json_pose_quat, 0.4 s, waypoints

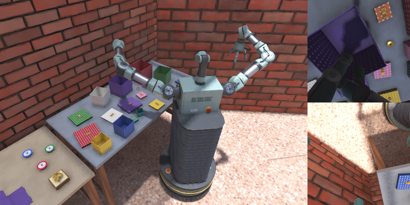R 399 -419 1126, 0 0 -100, 0 100 0, 142, tips 0 -82 147, 71 41 147, -71 41 147. L 463 566 1031, 0 0 -100, 80 -60 0, 30, tips 0 -34 130, 13 -12 156, -15 -8 156. Base. Camera -1078 407 1936, 76 -6 -64, -8 -100 -1
{"right": {"position": [0.399, -0.419, 1.126], "rotation": [0.001, 0.000, -1.000, -0.001], "gripper": 0.142, "thumb": [0.000, -0.082, 0.147], "index": [0.071, 0.041, 0.147], "middle": [-0.071, 0.041, 0.147]}, "left": {"position": [0.463, 0.566, 1.031], "rotation": [0.002, 0.894, 0.447, 0.000], "gripper": 0.030, "thumb": [0.000, -0.034, 0.130], "index": [0.013, -0.012, 0.156], "middle": [-0.015, -0.008, 0.156]}, "base": [0.000, 0.000, 0.000]}

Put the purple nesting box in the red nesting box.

{"left": {"position": [0.462, 0.566, 1.014], "index": [0.013, -0.013, 0.155]}}
